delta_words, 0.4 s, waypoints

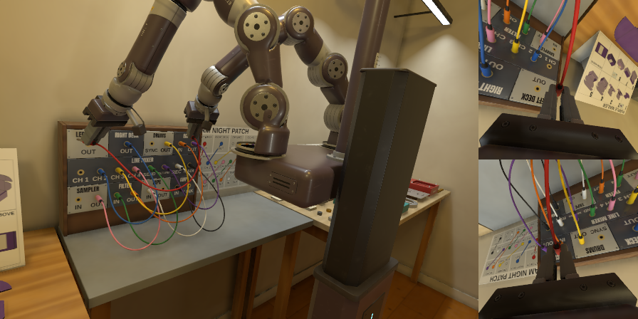R -142 120 904, -31 76 57, -87 0 -49, 12. L -379 141 709, -59 77 25, -41 -1 -91, 12. Base. Camera 456, 3 21 98, 99 -12 0

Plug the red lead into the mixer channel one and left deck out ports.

R left 45 down 1 near 30 ccw 12 close 12 L left 14 down 62 away 6 cw 19 close 12 B500500500
